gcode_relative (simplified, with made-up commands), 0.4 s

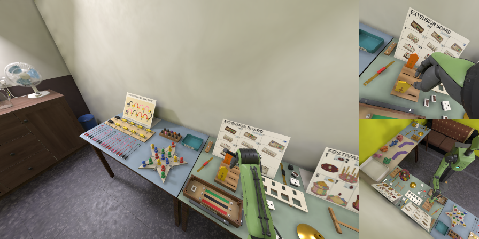R 571 -246 973, 2 16 -99, 84 -54 -7, 14, tips 15 32 124, 24 61 125, 6 61 125, -10 40 66. Base. Camera 138 9 1573, 81 8 -58, 10 -99 0

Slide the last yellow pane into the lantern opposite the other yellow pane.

G91 G1 X1.6 Y18.5 Z-0.9 A-0.6 B-2.1 C5.0 S15.3
